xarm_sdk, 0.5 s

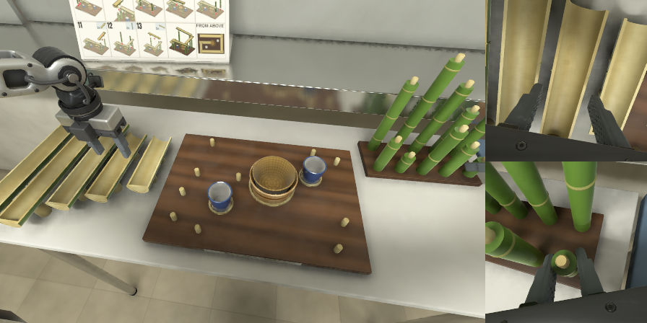R 543 -508 54, 57 29 -77, 46 -89 1, 25. L 442 368 85, 0 0 -100, -1 -100 0, 58. Base. Head 8 52. Camera 115 10 512, 62 8 -78, 14 -99 0
right.set_servo_cartesian([542.6, -508.3, 54.2, 179.6, -39.8, 27.6])
right.set_gripper_position(191)
left.set_servo_cartesian([442.2, 367.9, 85.5, -179.9, 0.1, -0.4])
left.set_gripper_position(448)
base.move(0.0, 0.0, 0.0)
head.move(7.8, 51.5)

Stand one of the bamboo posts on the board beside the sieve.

right.set_servo_cartesian([542.2, -508.1, 139.1, 180.1, -40.1, 30.9])
right.set_gripper_position(3)
left.set_servo_cartesian([442.1, 368.0, 85.5, -179.8, 0.1, -0.4])
head.move(7.7, 51.4)
